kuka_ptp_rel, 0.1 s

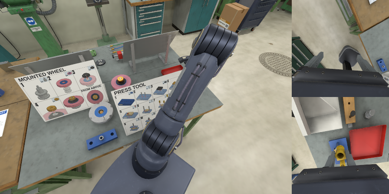R joints 89 20 16 81 -12 61 -127, 152 -678 169, 1 0 -100, 83 -56 1, 31. L joints 10 6 -22 84 -15 80 -6, 359 479 327, 0 0 -100, 42 -91 0, 110. Torso joints 586. Base. Head -52 55. Camera 16 -58 740, 36 -45 -82, -78 -62 0

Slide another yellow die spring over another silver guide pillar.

R: PTP_REL {A1 0.29, A2 -0.13, A3 -0.16, A4 0.31, A5 -0.07, A6 -0.16, A7 -0.48}
R: GRIP(0.0)
